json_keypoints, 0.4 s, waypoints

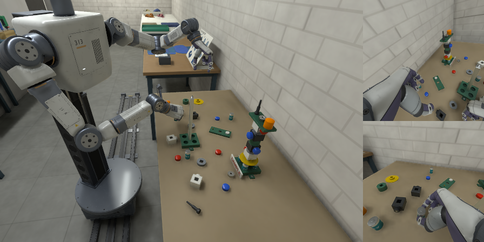R 418 225 67, -23 49 -84, 90 44 0, 8, tips 15 31 124, 16 64 125, 6 44 71, -10 40 62, -21 39 56. L 520 331 322, 0 -29 -96, -100 0 0, 39, tips 15 -10 125, 15 -84 125, 6 -44 75, -10 -40 67, -21 -39 60. Base. Camera 758 -593 669, -28 76 -59, 93 37 3
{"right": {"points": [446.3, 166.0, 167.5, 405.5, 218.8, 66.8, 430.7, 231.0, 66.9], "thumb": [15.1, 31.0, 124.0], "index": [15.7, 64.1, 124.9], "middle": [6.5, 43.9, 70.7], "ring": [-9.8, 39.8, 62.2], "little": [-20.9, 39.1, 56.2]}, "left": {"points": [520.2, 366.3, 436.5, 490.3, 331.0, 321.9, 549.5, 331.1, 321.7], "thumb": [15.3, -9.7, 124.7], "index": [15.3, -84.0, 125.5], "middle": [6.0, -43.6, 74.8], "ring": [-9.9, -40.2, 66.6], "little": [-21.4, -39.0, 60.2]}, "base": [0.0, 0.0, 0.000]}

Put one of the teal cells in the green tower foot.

{"right": {"points": [467.1, 101.8, 202.0, 429.4, 156.0, 101.3, 447.3, 164.9, 101.4], "thumb": [17.1, 51.0, 117.6], "index": [18.5, 45.2, 118.5], "middle": [6.5, 44.0, 66.6], "ring": [-9.7, 39.7, 58.2], "little": [-20.7, 39.2, 53.0]}, "left": {"points": [520.1, 367.3, 436.0, 490.0, 331.1, 321.7, 549.6, 331.2, 321.5], "thumb": [15.3, -9.6, 124.6], "index": [15.3, -84.3, 125.5], "middle": [6.0, -43.6, 75.1], "ring": [-10.0, -40.1, 67.0], "little": [-21.1, -39.0, 60.4]}, "base": [0.1, -0.4, 0.000]}
